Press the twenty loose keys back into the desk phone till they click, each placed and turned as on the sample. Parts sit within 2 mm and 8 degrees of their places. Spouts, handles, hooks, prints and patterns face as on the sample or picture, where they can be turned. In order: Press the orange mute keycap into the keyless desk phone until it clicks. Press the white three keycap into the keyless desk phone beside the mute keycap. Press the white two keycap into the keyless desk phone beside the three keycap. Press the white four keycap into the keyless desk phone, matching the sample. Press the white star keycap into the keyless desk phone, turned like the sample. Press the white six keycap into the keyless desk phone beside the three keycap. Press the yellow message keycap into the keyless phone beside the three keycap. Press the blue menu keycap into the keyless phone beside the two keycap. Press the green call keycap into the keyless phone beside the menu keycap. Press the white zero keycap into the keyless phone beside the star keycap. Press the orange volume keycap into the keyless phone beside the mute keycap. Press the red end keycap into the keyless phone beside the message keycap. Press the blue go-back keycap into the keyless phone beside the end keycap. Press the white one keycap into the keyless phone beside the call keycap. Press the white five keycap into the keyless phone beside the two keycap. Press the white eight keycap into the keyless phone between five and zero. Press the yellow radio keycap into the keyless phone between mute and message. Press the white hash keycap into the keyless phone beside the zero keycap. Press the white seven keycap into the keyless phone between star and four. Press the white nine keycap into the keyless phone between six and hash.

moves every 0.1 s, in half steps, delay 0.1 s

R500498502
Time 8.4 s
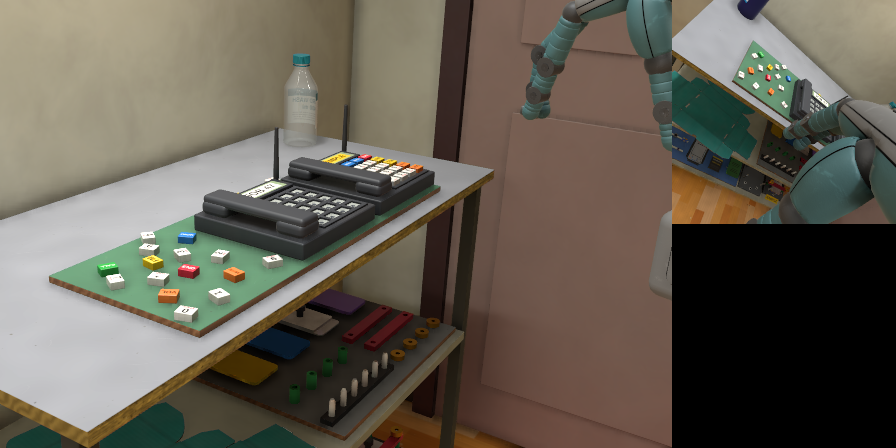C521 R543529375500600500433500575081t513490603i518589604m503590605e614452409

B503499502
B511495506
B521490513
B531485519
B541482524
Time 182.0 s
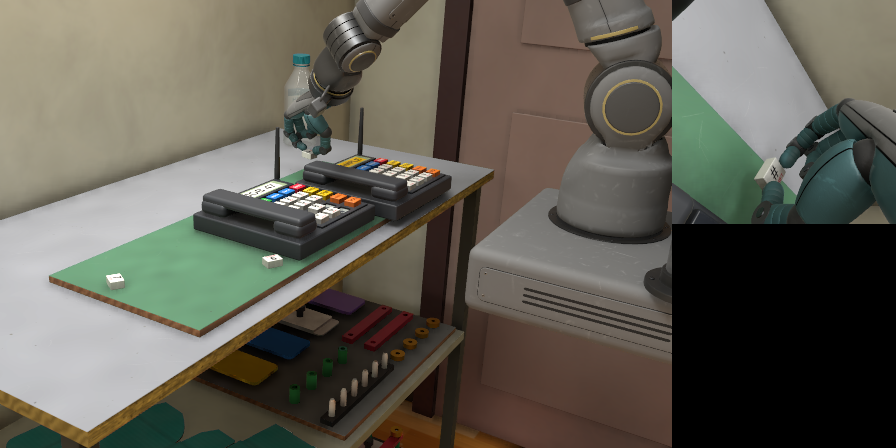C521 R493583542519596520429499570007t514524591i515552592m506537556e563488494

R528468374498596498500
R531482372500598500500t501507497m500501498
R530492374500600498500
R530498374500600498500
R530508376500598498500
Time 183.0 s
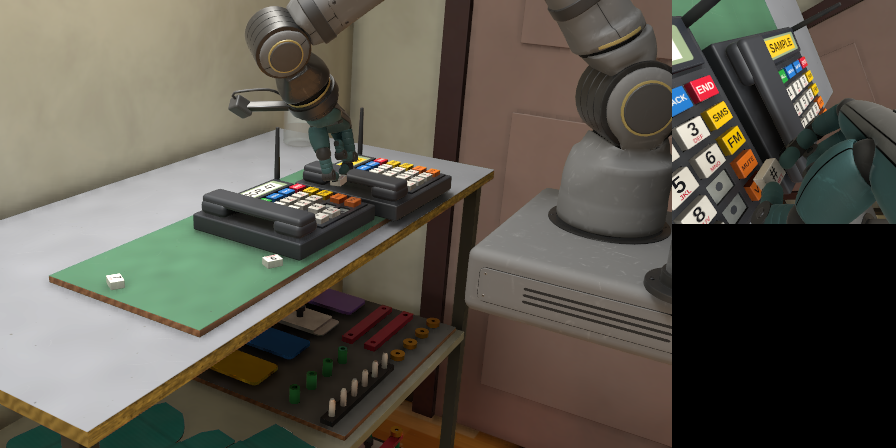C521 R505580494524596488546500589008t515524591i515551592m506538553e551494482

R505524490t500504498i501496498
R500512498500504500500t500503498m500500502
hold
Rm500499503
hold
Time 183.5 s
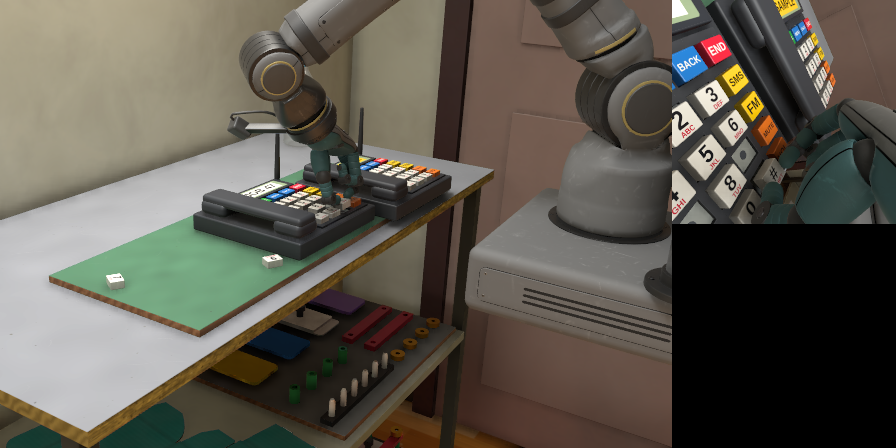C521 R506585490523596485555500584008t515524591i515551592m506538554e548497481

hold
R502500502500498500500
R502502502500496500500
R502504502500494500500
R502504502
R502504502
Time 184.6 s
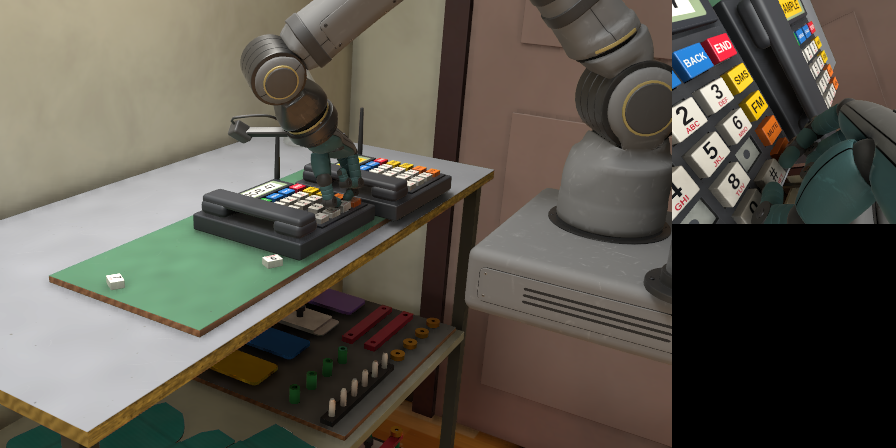C521 R506586490524596486552500585008t515524591i515551592m506537556e548497481

R500492500514500525500t500498500
R500494500514500523500t500498500i500502500
Rt500500499i500503500m500500503
Rt500501500i499503500m500500505
hold
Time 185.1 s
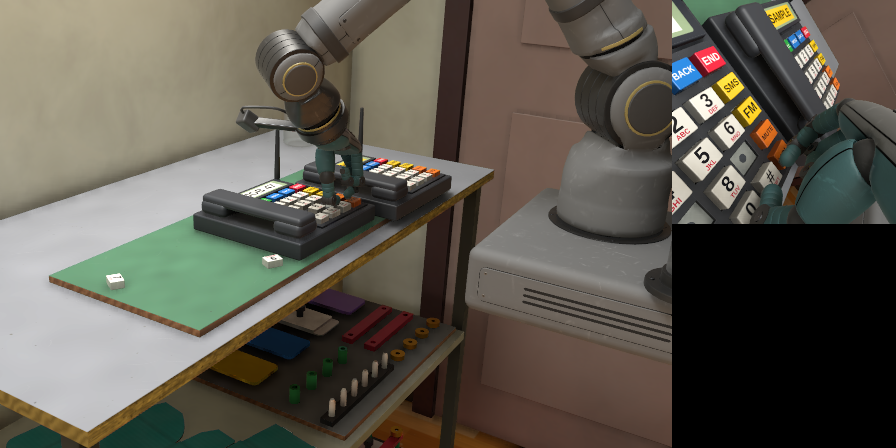C521 R505585490512599492552500585010t514522591i515554592m506536557e552494480

Rt500501500m499500504
hold
R502500500503500508500t500505500i501495500
R502502500512500521500t500505500m500500501
R504506500514500525500i501495500
R502508500512500519500i500495500
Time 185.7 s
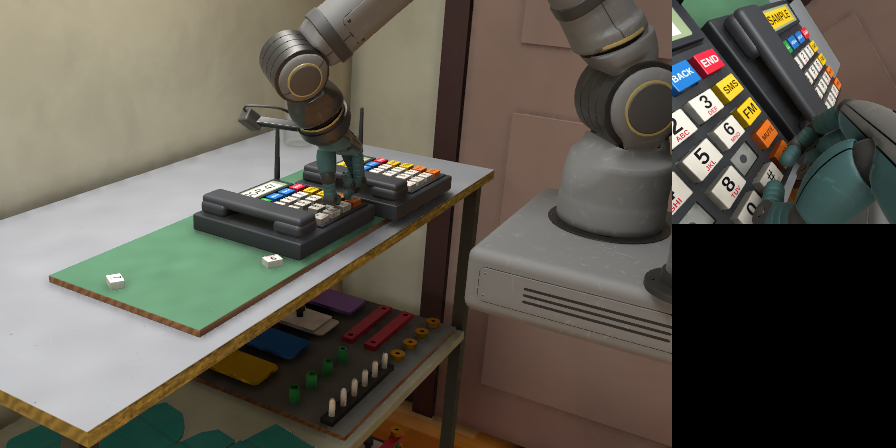C521 R505585490508600495552500585005t514526591i515552592m505536562e553493479

R502512500i500495500
R500516502t500501500i500495500
R500520500t500502500i500496500
R500524500t500502501i500496501
R500526500t500502501
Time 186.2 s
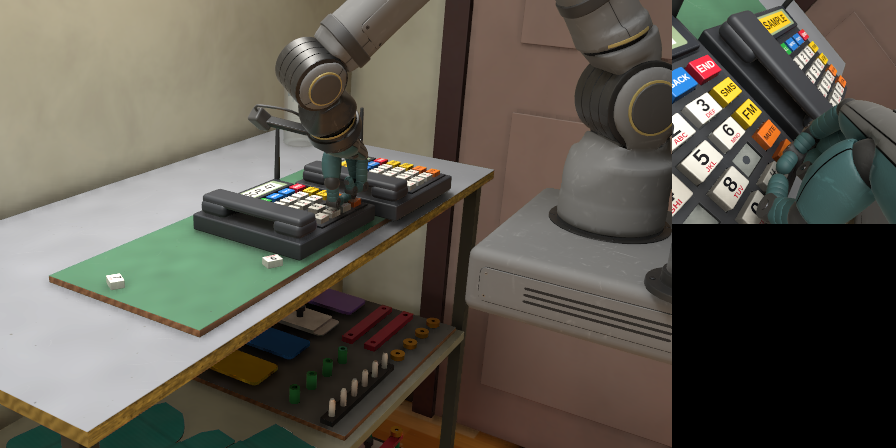C521 R505587490499600500552500585000t514531589i516544590m505536562e555492478

Rt500502501
R500524500498500498500t500503501
hold
hold
R500502498t500493502i498512502
R498482498t501488503i498516502
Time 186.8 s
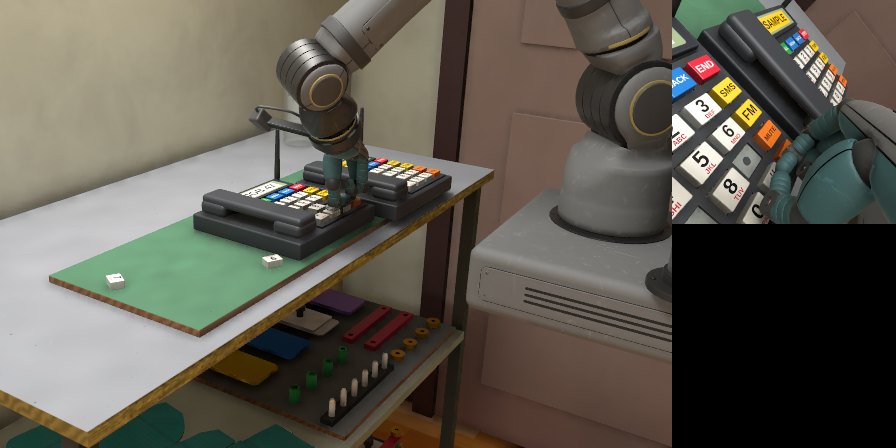C521 R505587490499600501553500585000t514533589i516543590m505536562e555492478

R494464496498494498500t501486503i498518502
R489454493498486498500i498513501
R474462480500466500500t500499500i500501500
R455476466500446500500t499503499i500496500
R440488455500426500500i500494500
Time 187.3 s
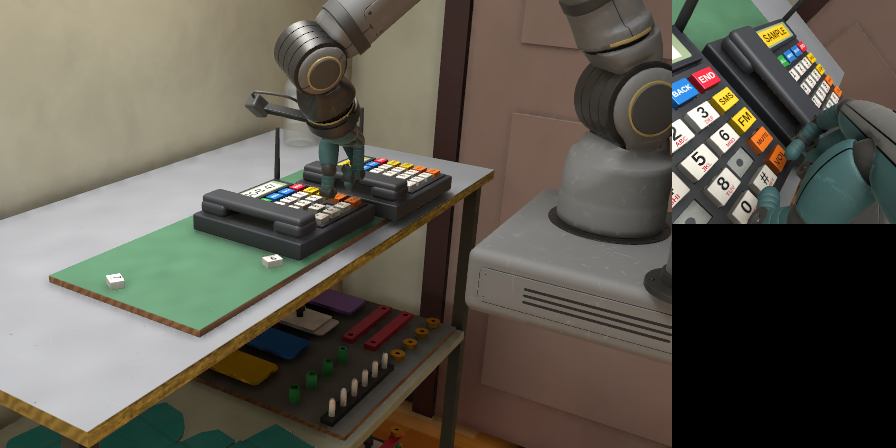C521 R504581489500600500546500589016t515520591i514561592m505536563e557491478

R430496448500414500500i500496500
R424498444500408500500t500501500
R423500441500406502500i500499500
R421500441500404502500
R421500441500404502500
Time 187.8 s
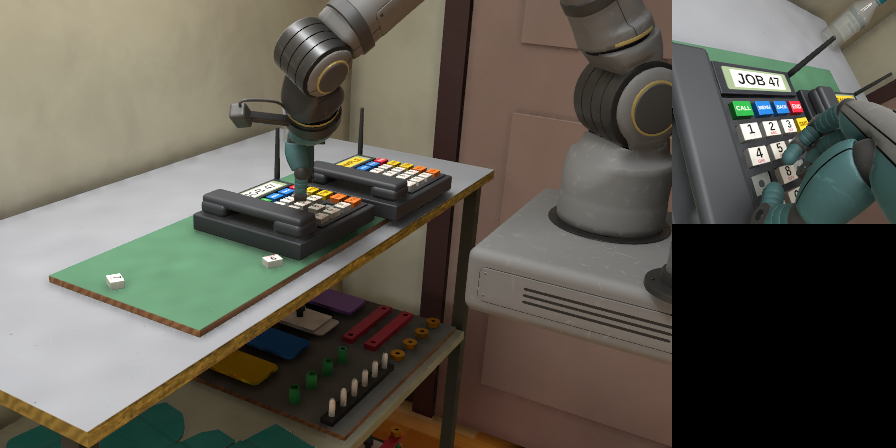C521 R490580478500600500491500600009t514524591i514555592m505536563e557491476

R423500441500404500500
R423498441500404500500
R423498441498404500500e485508515
R421498441498404502500e480510520
R420498443498404502500
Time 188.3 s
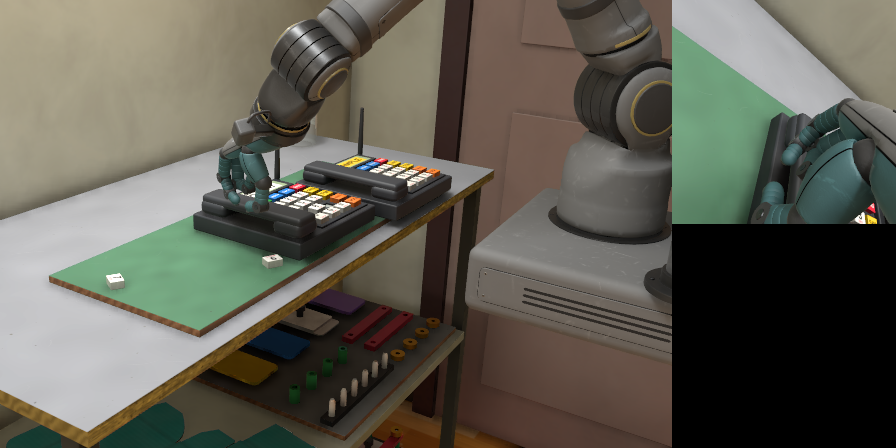C521 R474580466501600501431500572009t514524591i514555592m505536563e555492476

R420498443498404502500
R420498443498404502500
R420500443498404502500
R420500443498404502500
R422498445498406502500
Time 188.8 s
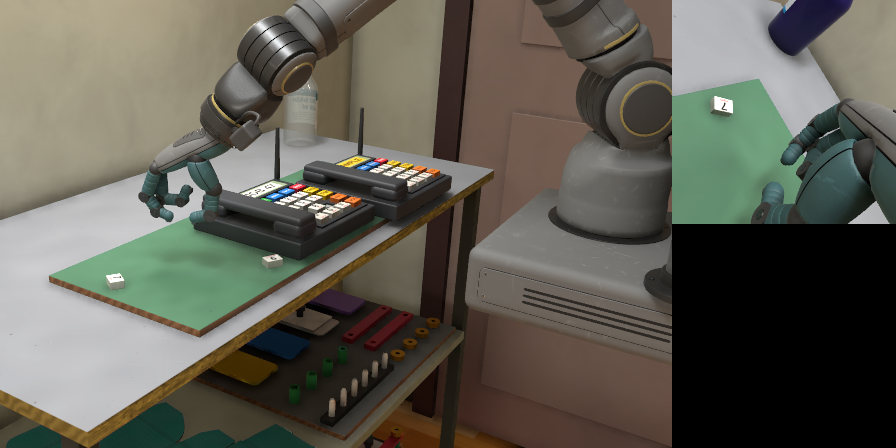C521 R458580453501600501401501514009t514524591i514555592m505536563e548497481

R428500452498414502500
R437506461496426504500
R456524476496448502500
R473542488496470502500
R488554495
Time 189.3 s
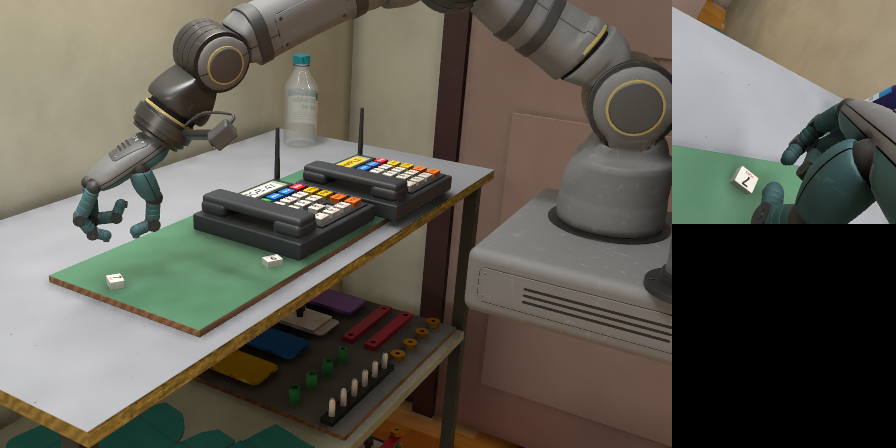C521 R445582443501600501409501458009t514524591i514555592m505536563e534513492

R496558500
R500548502
R500532502
hold
hold
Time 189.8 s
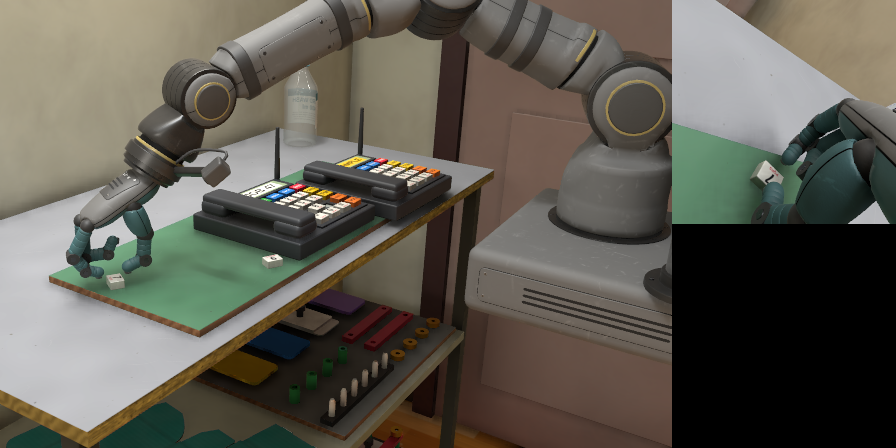C521 R443592443500600500412500453009t514524591i514555592m505536563e531519492

hold
hold
Rt500504500i500495500
hold
Ri501495500
Rt500502500i501495500
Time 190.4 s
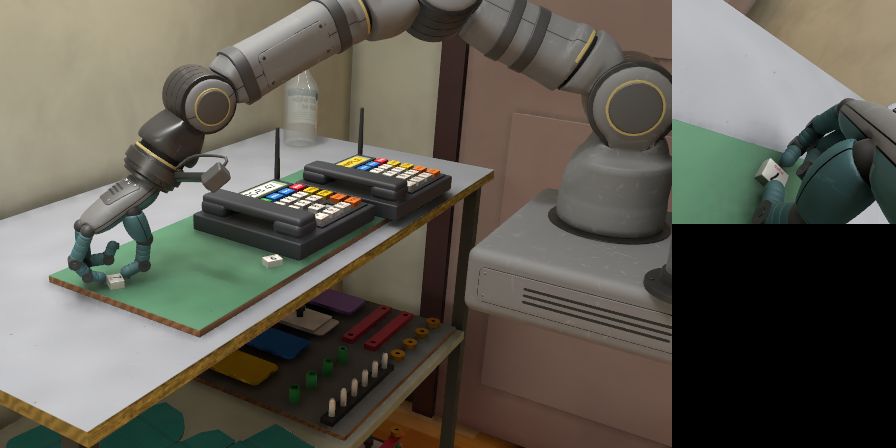C521 R443593443500600500412500453006t514526591i515552592m505536563e531520492

Rt500498499i500499499
Rt500500498i500497498m500500499
Rt501502498i501497498m500500497
Ri501496498
R504496502500496500500t501504499i501495498m500500497
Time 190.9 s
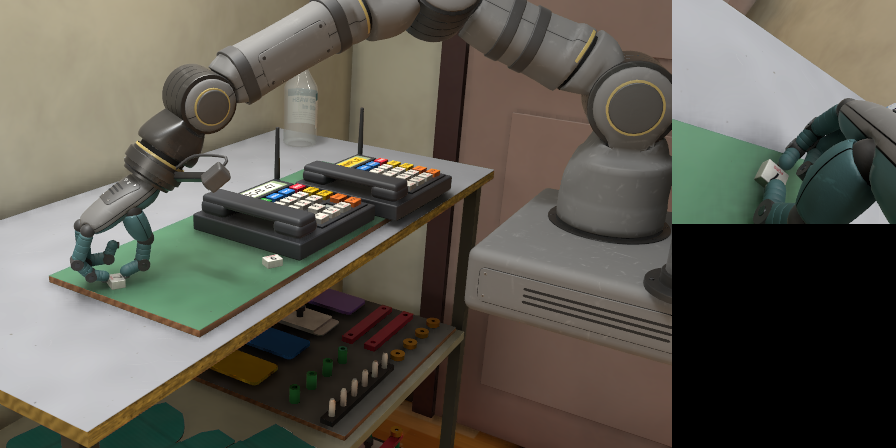C521 R443593443500600500412500453005t514526590i515550591m505536561e531520492

R507488507500492500500t500505498m500500497
R521472518500476500500t500506498i500494498
R539448533500454500500t501507497i501494497m500500497
R556432547500432500500t501507497e526504600
R570426556500416500500m500500497e529516609
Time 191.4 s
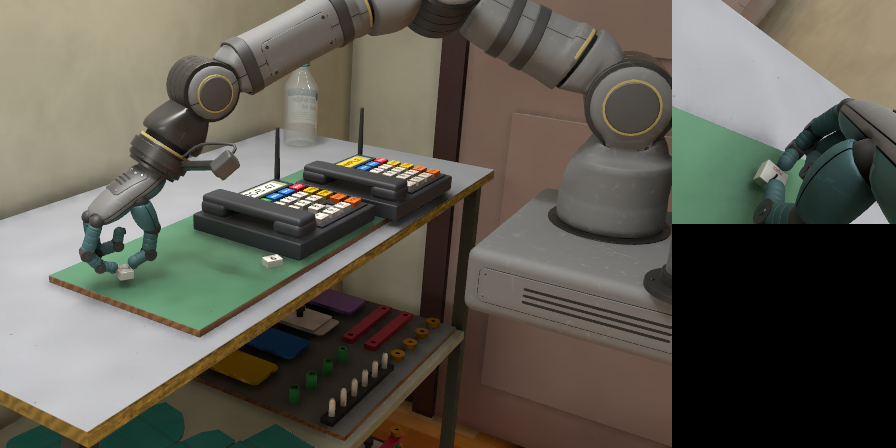C521 R446589445500600500417500444005t514526590i515549592m505536557e532519497

R577436561498406500500
R581454565498402500500
R583474567498400500500m500501498
R583488567498400500500
R583494565498400500500
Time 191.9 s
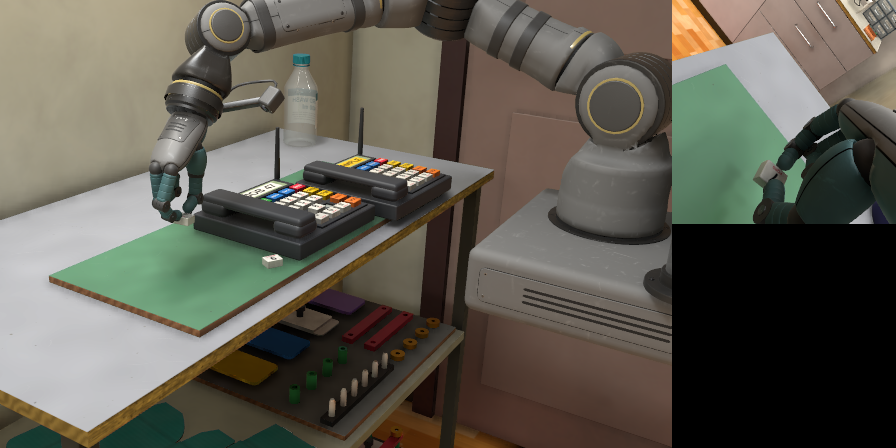C521 R461579456500600501466501406005t515526590i516549592m505537554e537523516

R585498565498400498500
R585498565498400498500e502530520
R585500567500400498500
R583500565500400498500
R583500565500400498500
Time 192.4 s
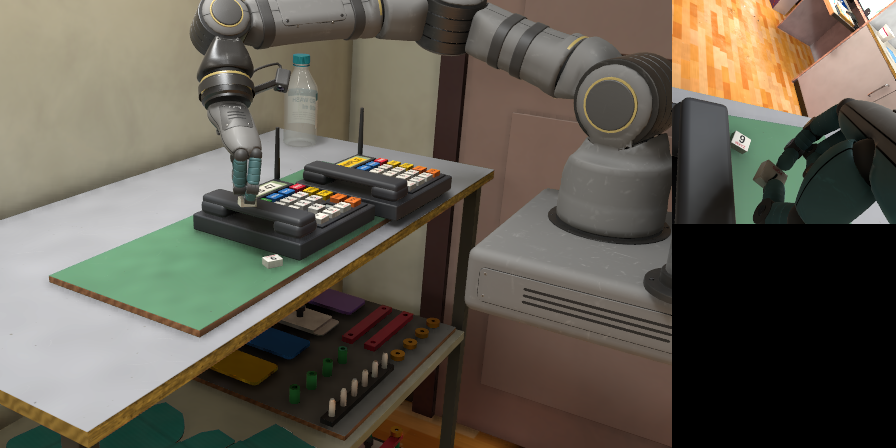C521 R477578469499600500533500406005t515526590i516549592m505537553e538529522

R575502558500408498500
R564508549500424498500
R545520538500446498500
R528534522500468498500
R513538511500484498500
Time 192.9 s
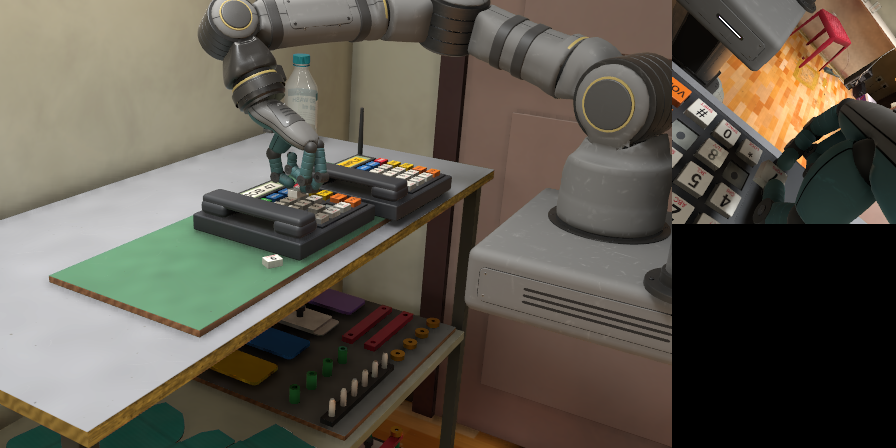C521 R491579480499600499580500440005t515526590i516549592m505537553e540530525

R506532504
R502520502
hold
hold
hold
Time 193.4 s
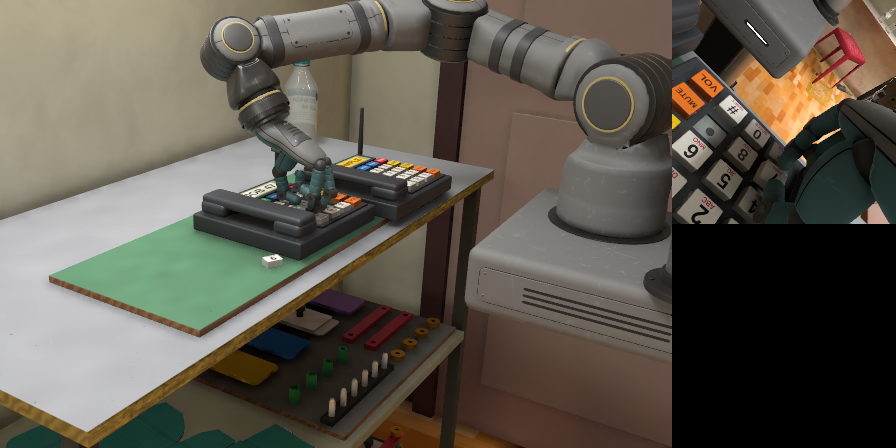C521 R493585481500600500584500445005t515526590i516549592m505537553e540532525

hold
R502500500500508500500e503506506
R502502500500514500500e507506511
R502504500
R502506500
R502506500
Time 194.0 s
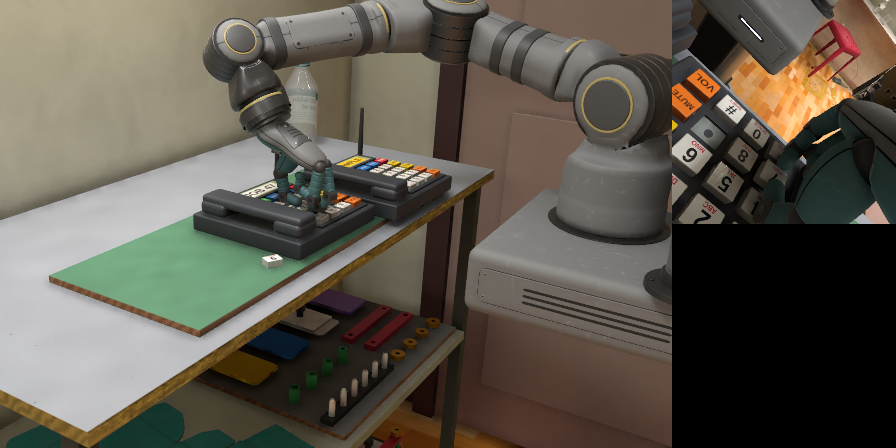C521 R493586481500600500581500441005t515526590i516549592m505537553e541533527

hold
hold
hold
R500498502t501506498i501495498
R500496502t500502499i500498499
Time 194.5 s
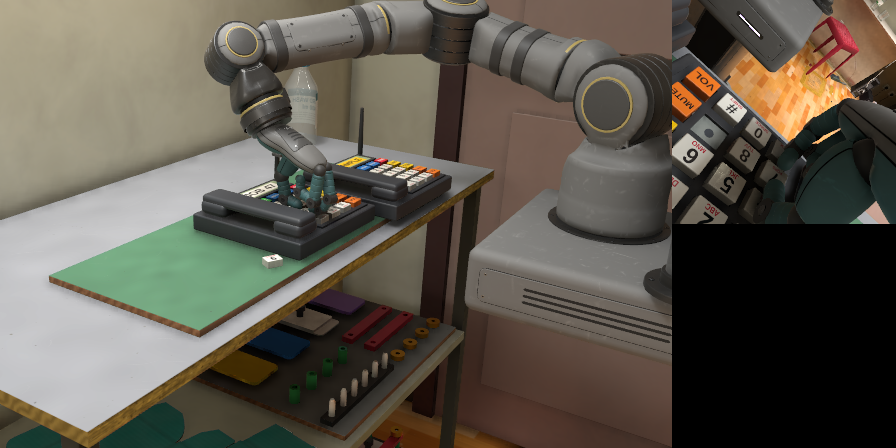C521 R493586481500600500580500440005t515526590i516549592m505537553e541533527

R500492504t500499500i500501500
R500492504t500498500
R500492504i500502500
Rt500499500i499503500m500499503
Rt500501500i499503500m500500505
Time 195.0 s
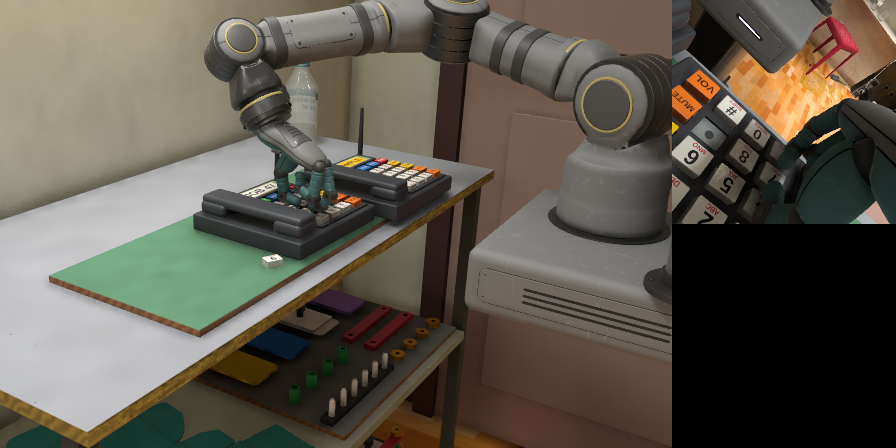C521 R493585482500600500580500440007t515524590i516550592m505537553e541532527

Rm500500505
Rm500500505
Rm500500505
R502500500t500505500i500495500
R502502500
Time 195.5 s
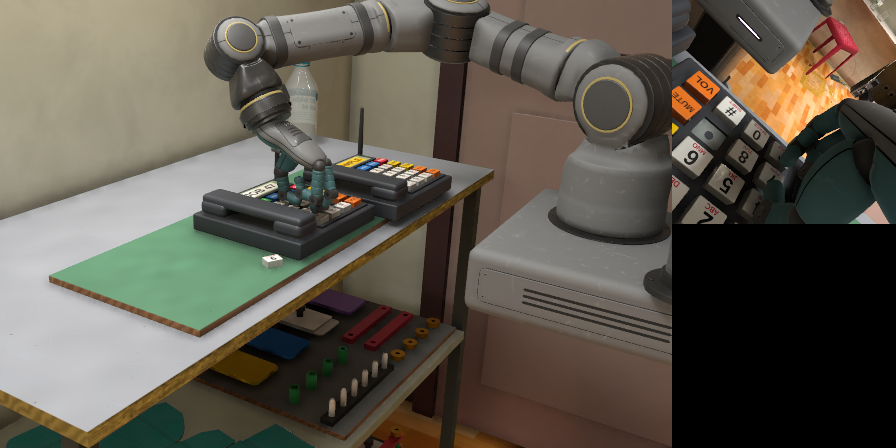C521 R493585482500600500580500440007t514525590i515553592m505537561e541532527

R500506500i501495500
R500508502t500503500i501495500m500500501
R500512502i501495500
R500516502t500503500i500495500
R500520502t500503500i500497500
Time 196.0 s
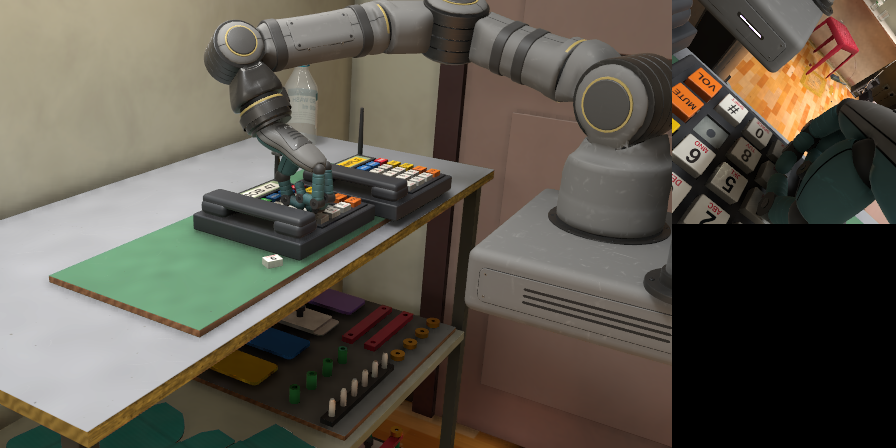C521 R493586482500600500580500440000t514531590i516544591m505537562e541533527

R500524502t500503501
R500526502
hold
Rt501502502
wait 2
R500502502t501491502i498511502
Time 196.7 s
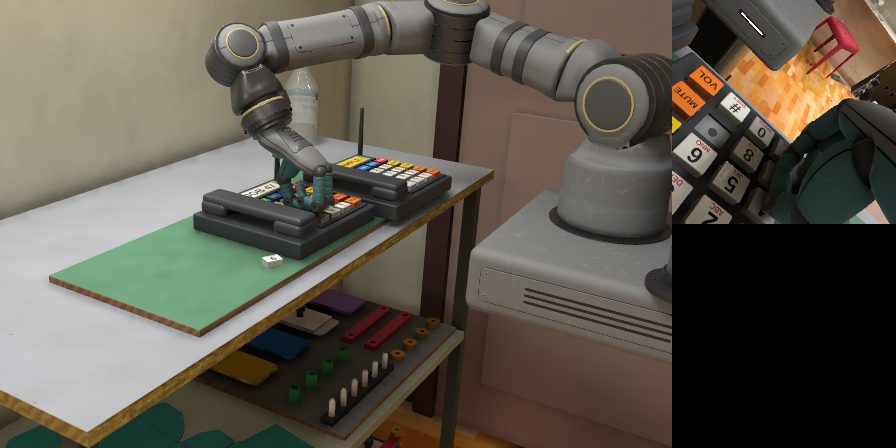C521 R493587481500600500580500440000t514534589i516543590m505537562e541533527

R498482500t501486503i498517502
R497462492500504500500t501484503i497519502
R490448477500510500500t501487501i498514501
R479456444500520500500t500498499i500501500
R465472411500530500500t500503499i501496500e471496459
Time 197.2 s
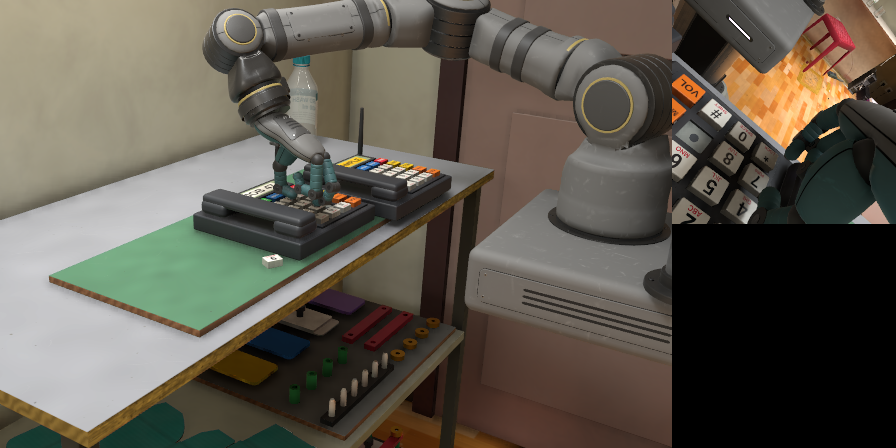C521 R492582479500600500578500438018t515519591i514562591m505537562e541531526

R459492390500538500500i500494500e464506453
R461508390500538500500i500496500
R471530417500530500500i500498500
R482548450
R492560477
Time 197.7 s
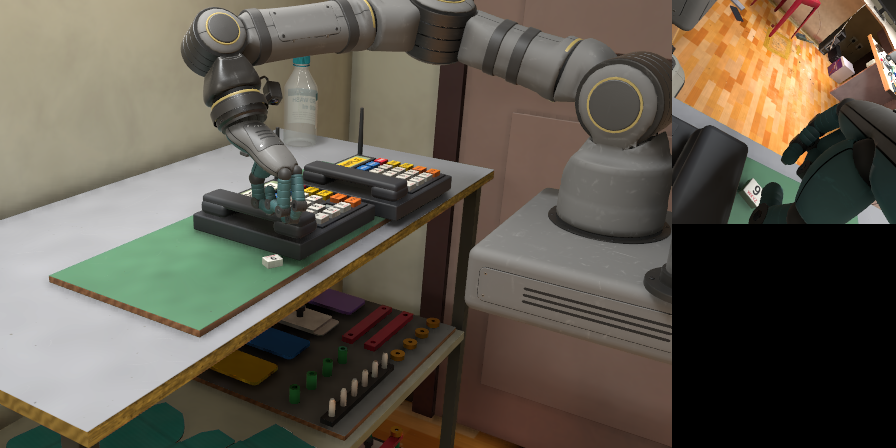C521 R485582460501600501563500422011t515523590i514556592m505537562e534531517

R497562492
R498550498498502502500
R500534502
hold
R502506502
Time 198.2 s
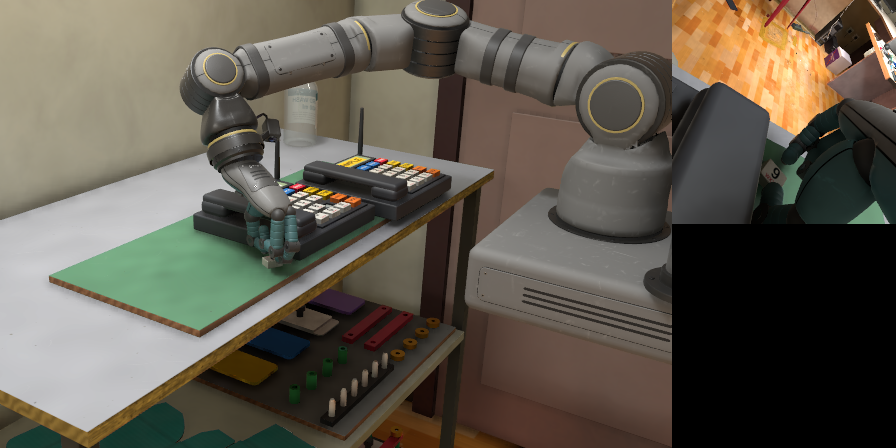C521 R484592458500600500561500420011t515523590i514556592m505537562e533536516

hold
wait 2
Rt500504500i501495500
hold
Ri501495500
Rt499502500i500495500
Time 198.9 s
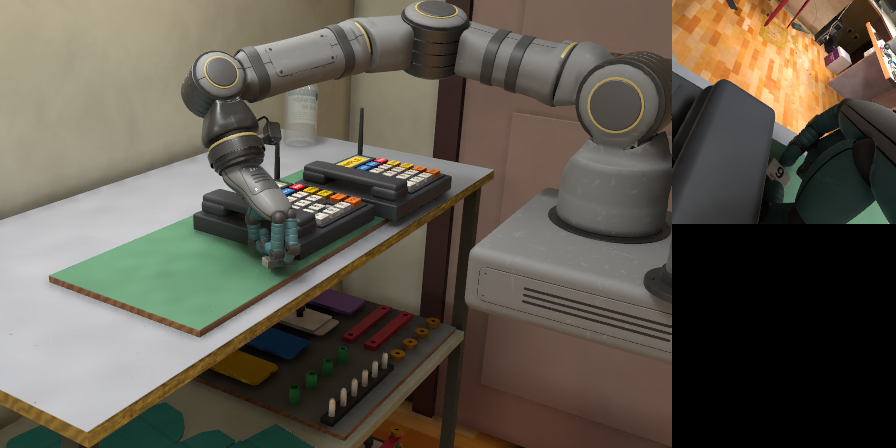C521 R484593458500600500561500420007t515525590i515552592m505537562e533536517

Rt500499500i500497500
Rt500500499i500498499m500500499
Rt500502498i500497498m500500498
Rm500500497
R498496502500502500500t501504499i501496499
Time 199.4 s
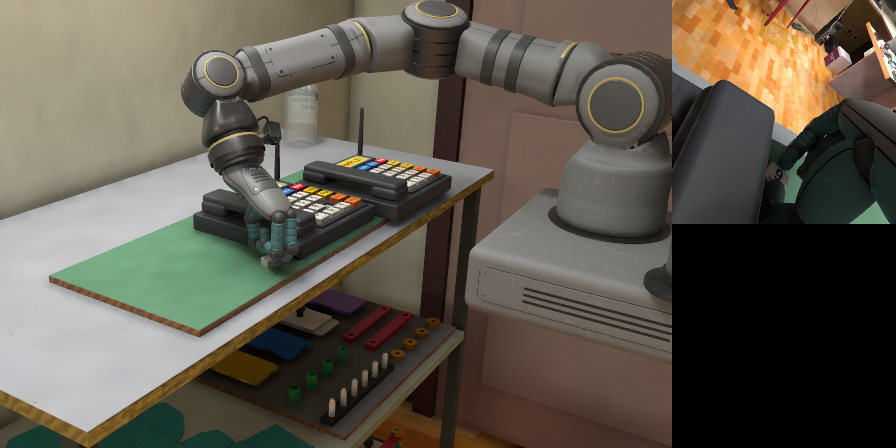C521 R484593458500600500561500420005t515525590i515549591m505537562e533536517

R494488503500508500500t501505498i501496498m500500497
R483470509500522500500i501495498
R470448518500544500500t501507497i501494497m500500497
R460432527500564500500e526466528
R453426532500580500500e535458535
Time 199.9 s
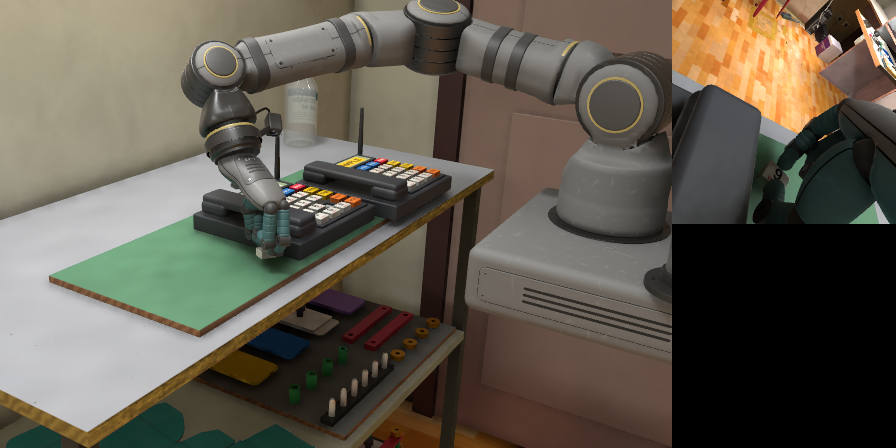C521 R482589459500600500552500414005t515526590i515549592m505537558e534534518

R455438536500590500500m500500498e545456542
R461458537500594500500
R469478538498596500500
R479490538498596500500m500500498
R489496541500596500500
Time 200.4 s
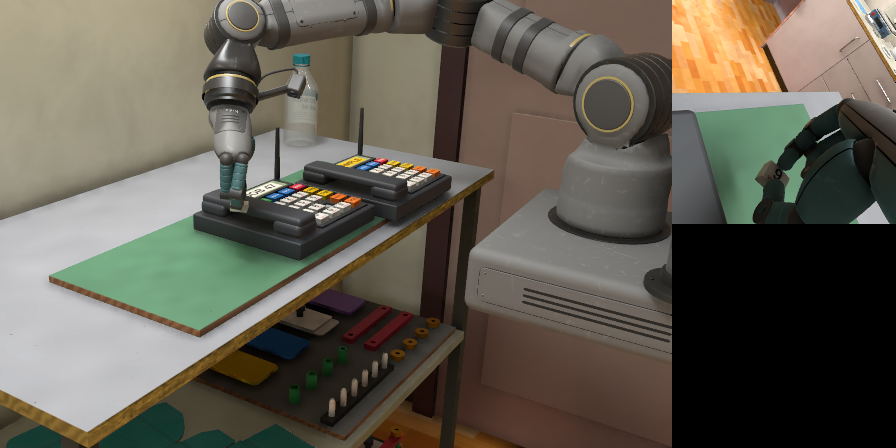C521 R473578466500600500494501400005t515526590i515549592m505537555e542525525

R499498542500594502500
R507500543500594502500
R516500544498594502500
R524500544498596500500
R534500545500596500500
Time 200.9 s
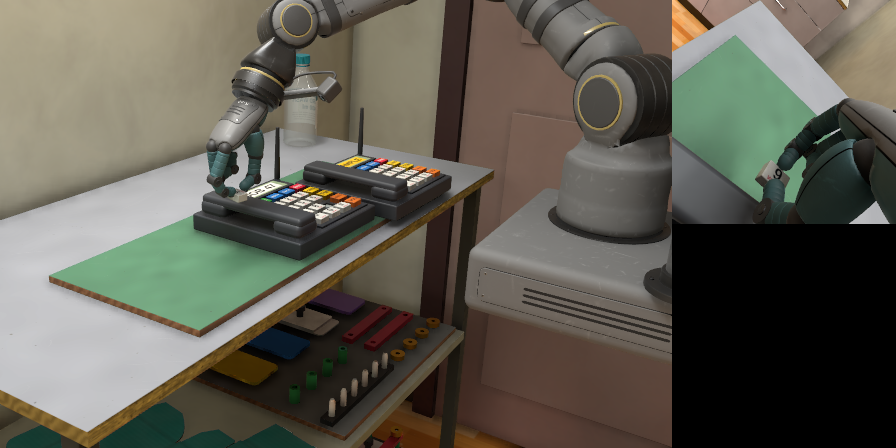C521 R473578474500600501433500425005t515526590i515549592m505537553e556508526

R544500546500596500500
R552500548500596500500
R562500549500596500500
R570496550500596502500
R578494551500594502500
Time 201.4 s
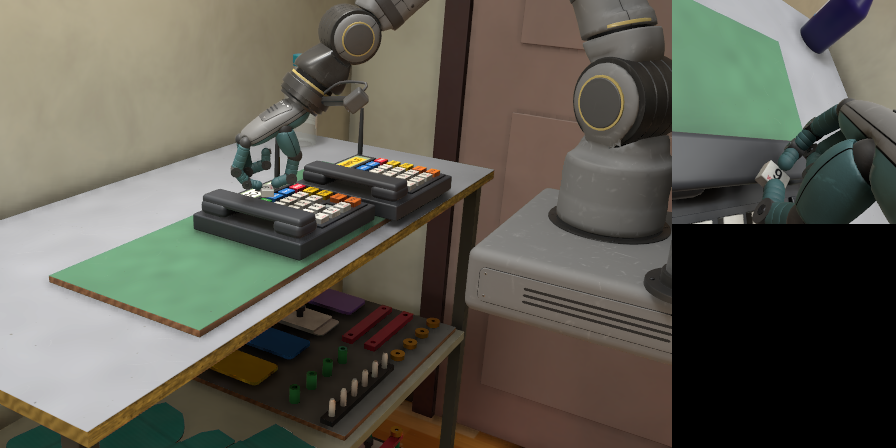C521 R482579483502600500402502483005t515526590i515549592m505537553e570487502

R584496549500592504500
R579510545500582502500
R561528535502564502500
R540534523502542500500
R521530514
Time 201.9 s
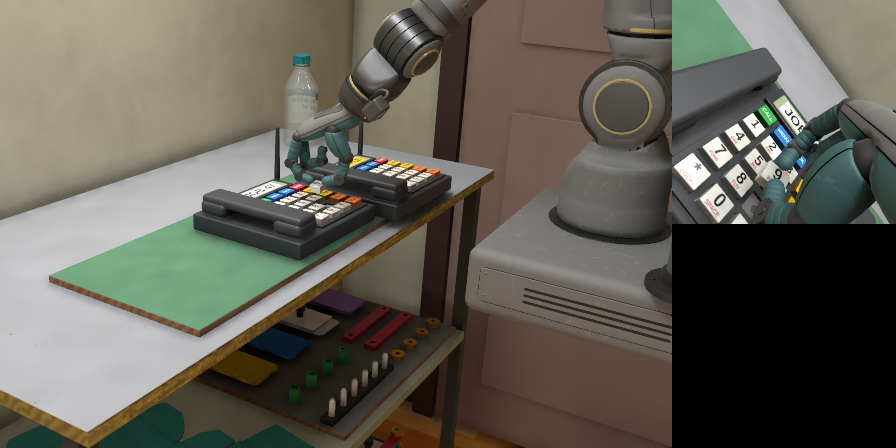C521 R497581492500600499409501541005t515526590i515549592m505537553e581482486

R510520505500510500500
R502512502
hold
R500502502
hold
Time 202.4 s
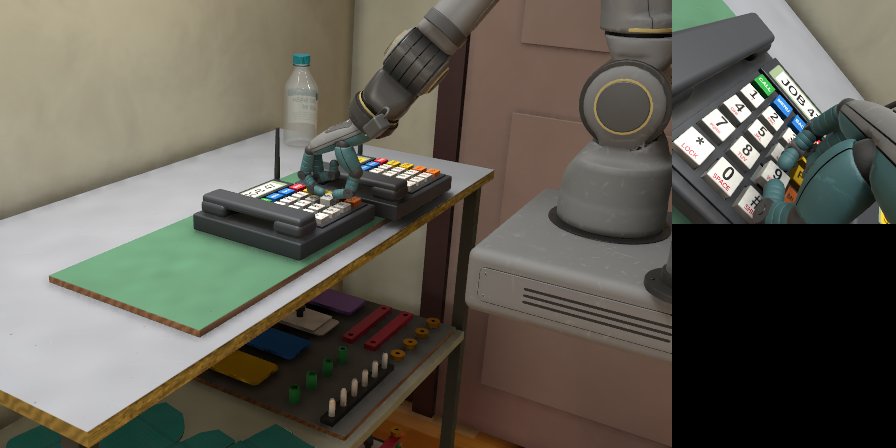C521 R500585494500600500413500550005t515526590i515549592m505537553e579483486

hold
R498500502500502500500
R498502502
R496504500500504500500
R498506500
hold
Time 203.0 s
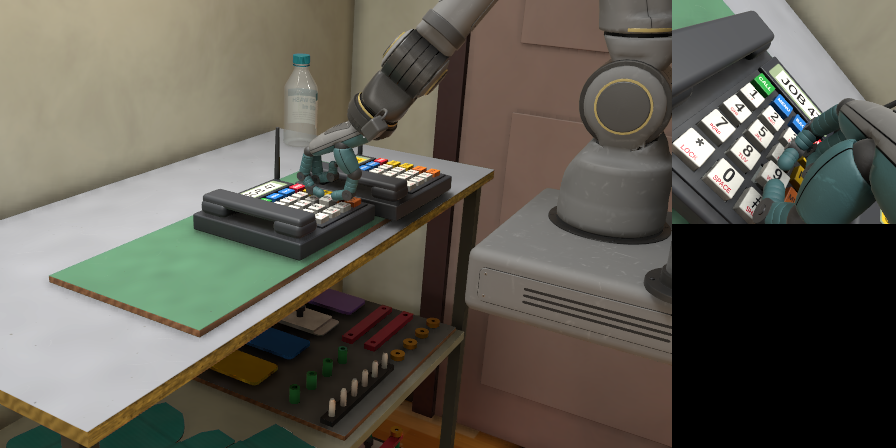C521 R500586494500600500414500551005t515526590i515549592m505537553e579483487

hold
hold
hold
Rt500504499i500497499
R500496502t500501500i500499500
R500494502t500499500i500501500
